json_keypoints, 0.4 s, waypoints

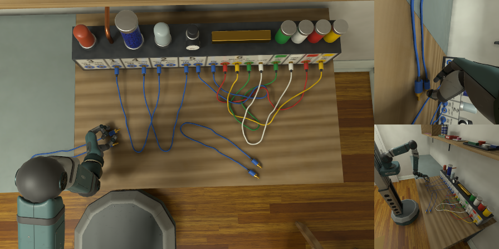R 525 -74 30, 45 -56 -70, 81 58 5, 14, tips 15 26 125, 15 67 126, 6 44 75. Base. Camera 385 -340 1276, 13 -1 -99, -3 -100 1
{"arm": {"points": [471.5, -6.3, 113.6, 511.5, -83.5, 29.2, 539.3, -63.5, 31.0], "thumb": [15.4, 26.1, 124.5], "index": [15.2, 67.3, 125.5], "middle": [6.1, 43.7, 74.5]}, "base": [0.0, 0.0, 0.000]}

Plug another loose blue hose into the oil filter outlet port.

{"arm": {"points": [471.3, -6.3, 95.0, 511.0, -83.9, 10.7, 539.2, -63.7, 12.5], "thumb": [15.4, 25.9, 124.5], "index": [15.1, 67.6, 125.5], "middle": [6.0, 43.6, 74.5]}}
